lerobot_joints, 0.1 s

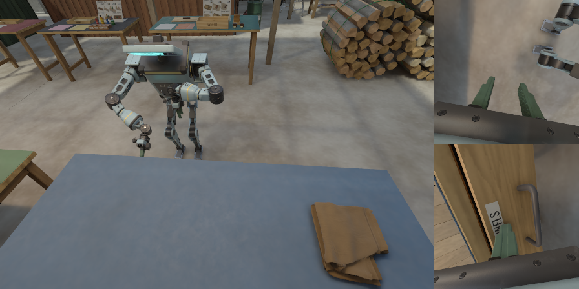R joints 107 20 -109 82 7 -60 14, 702 -97 733, 88 0 -47, -47 0 -88, 0. L joints 117 30 -92 138 81 -96 17, 327 108 824, 6 8 -99, -100 0 -6, 44. Torso joints 331. Base. Camera 1501 522 1736, -69 -9 -72, -9 100 -4
{"right_j1.pos": 106.8, "right_j2.pos": 19.9, "right_j3.pos": -108.6, "right_j4.pos": 82.0, "right_j5.pos": 7.2, "right_j6.pos": -59.6, "right_j7.pos": 13.8, "right_grip.pos": 0, "left_j1.pos": 117.0, "left_j2.pos": 30.2, "left_j3.pos": -92.4, "left_j4.pos": 137.6, "left_j5.pos": 81.3, "left_j6.pos": -95.5, "left_j7.pos": 17.3, "left_grip.pos": 40, "t1.pos": 330.8, "forward.pos": 0.0, "left.pos": 0.0, "turn_left.pos": 0.0}

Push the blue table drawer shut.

{"right_j1.pos": 106.9, "right_j2.pos": 19.3, "right_j3.pos": -108.3, "right_j4.pos": 80.5, "right_j5.pos": 7.0, "right_j6.pos": -58.3, "right_j7.pos": 13.5, "right_grip.pos": 0, "left_j1.pos": 117.0, "left_j2.pos": 30.3, "left_j3.pos": -92.4, "left_j4.pos": 137.6, "left_j5.pos": 81.2, "left_j6.pos": -95.5, "left_j7.pos": 17.2, "left_grip.pos": 40, "t1.pos": 330.9, "forward.pos": 0.0, "left.pos": 0.0, "turn_left.pos": 0.0}
